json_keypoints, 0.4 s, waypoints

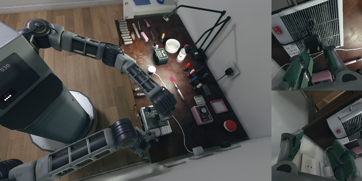R 750 118 877, 44 17 -88, 7 97 22, 75. L 751 299 853, 18 19 -96, -72 70 0, 33. Camera 694 18 1549, -19 41 -89, 85 52 7
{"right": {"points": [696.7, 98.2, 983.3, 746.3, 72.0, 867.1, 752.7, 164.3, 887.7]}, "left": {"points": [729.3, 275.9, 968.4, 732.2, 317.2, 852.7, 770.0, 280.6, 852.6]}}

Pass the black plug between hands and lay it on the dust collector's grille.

{"left": {"points": [730.8, 282.8, 961.9, 737.1, 320.9, 846.3, 768.2, 290.7, 846.1]}}
